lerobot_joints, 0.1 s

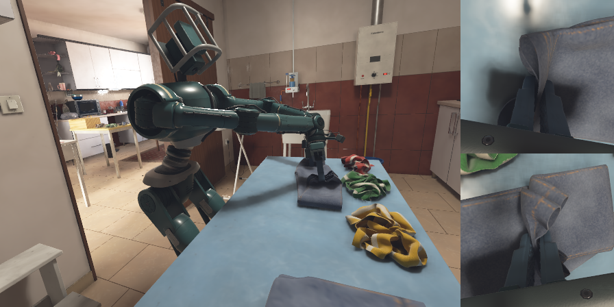R joints 80 -22 -96 29 -118 96 -130, 558 33 849, 17 -45 -87, 0 -89 46, 8. L joints 77 51 -90 87 86 -77 35, 504 288 819, 1 -7 -100, 0 -100 7, 8. Torso joints 355. Base. Camera 588 -808 1172, -41 88 -25, 91 40 -8
{"right_j1.pos": 79.8, "right_j2.pos": -22.2, "right_j3.pos": -95.7, "right_j4.pos": 28.9, "right_j5.pos": -117.8, "right_j6.pos": 96.3, "right_j7.pos": -130.0, "right_grip.pos": 7, "left_j1.pos": 77.1, "left_j2.pos": 51.4, "left_j3.pos": -90.1, "left_j4.pos": 86.6, "left_j5.pos": 85.5, "left_j6.pos": -76.9, "left_j7.pos": 35.3, "left_grip.pos": 7, "t1.pos": 355.4, "forward.pos": 0.0, "left.pos": 0.0, "turn_left.pos": 0.0}

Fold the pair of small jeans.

{"right_j1.pos": 77.1, "right_j2.pos": -23.6, "right_j3.pos": -88.3, "right_j4.pos": 26.4, "right_j5.pos": -126.7, "right_j6.pos": 97.2, "right_j7.pos": -131.9, "right_grip.pos": 5, "left_j1.pos": 76.7, "left_j2.pos": 51.3, "left_j3.pos": -90.4, "left_j4.pos": 86.2, "left_j5.pos": 85.3, "left_j6.pos": -76.7, "left_j7.pos": 35.2, "left_grip.pos": 4, "t1.pos": 354.7, "forward.pos": 0.0, "left.pos": 0.0, "turn_left.pos": 0.0}
